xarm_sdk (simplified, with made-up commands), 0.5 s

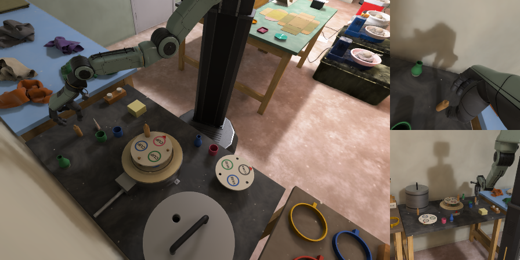R 644 -500 113, 0 0 -100, 64 -77 0, 42, tips 19 25 149, 31 86 150, 8 87 150, -13 48 80. Base. Camera 1050 161 816, -61 -14 -78, -32 95 8
arm.set_servo_cartesian([643.8, -499.7, 112.6, -179.9, -0.2, 39.7])
arm.set_gripper_position(310)
arm.move_thumb(19.0, 25.4, 148.8)
arm.move_index(30.9, 86.4, 150.3)
arm.move_middle(8.0, 86.5, 150.0)
arm.move_ring(-13.5, 48.2, 79.7)
base.move(0.0, 0.0, 0.0)

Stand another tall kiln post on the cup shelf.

arm.set_servo_cartesian([643.4, -499.6, 66.5, -180.0, 0.3, 39.7])
arm.set_gripper_position(230)
arm.move_thumb(19.6, 31.2, 148.3)
arm.move_index(30.9, 81.3, 150.0)
arm.move_middle(8.0, 82.8, 149.5)
arm.move_ring(-13.5, 48.3, 79.5)
base.move(-0.1, 0.0, 0.0)
